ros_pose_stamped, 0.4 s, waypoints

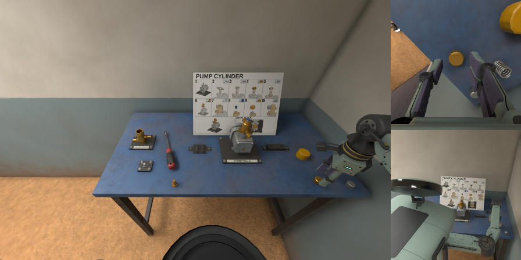R 631 -349 47, 5 -4 -100, 95 -32 6, 46. Base. Camera 236 24 532, 69 21 -69, 29 -96 0
pose: {position: {x: 0.6310, y: -0.3486, z: 0.0469}, orientation: {x: 0.813, y: 0.582, z: 0.007, w: 0.031}}
gripper: {position: 0.0456}
base: {forward: 0.0000, left: 0.0000, turn_left: 0.000}

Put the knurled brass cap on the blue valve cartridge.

pose: {position: {x: 0.6350, y: -0.3487, z: 0.0221}, orientation: {x: 0.813, y: 0.582, z: 0.002, w: 0.001}}
base: {forward: -0.0001, left: 0.0000, turn_left: 0.000}
